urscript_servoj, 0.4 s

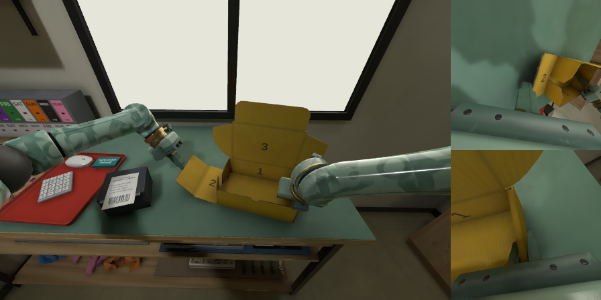R joints 121 22 -125 109 82 -70 120, 576 -102 22, 48 -2 -88, -4 -100 0, 9. L joints 92 52 -82 76 144 -89 41, 593 260 50, -3 -59 -80, -3 -80 59, 0. Torso joints 192. Base. Head 14 38. Camera 217 21 457, 76 19 -62, 24 -97 0
servoj([2.1057, 0.3864, -2.1733, 1.8945, 1.4249, -1.2284, 2.0906]) # right
rq_move(235) # right
servoj([1.6077, 0.9092, -1.4317, 1.3210, 2.5148, -1.5455, 0.7079]) # left
rq_move(255) # left
set_torso([0.192])
set_base([0.000, 0.000, 0.0000])
set_head([0.2446, 0.6640])

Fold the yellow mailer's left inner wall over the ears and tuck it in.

servoj([2.0939, 0.3796, -2.1800, 1.8958, 1.3864, -1.2330, 2.1256]) # right
rq_move(255) # right
servoj([1.6015, 0.9117, -1.4245, 1.3204, 2.5258, -1.5421, 0.6975]) # left
set_base([0.000, 0.000, 0.0006])
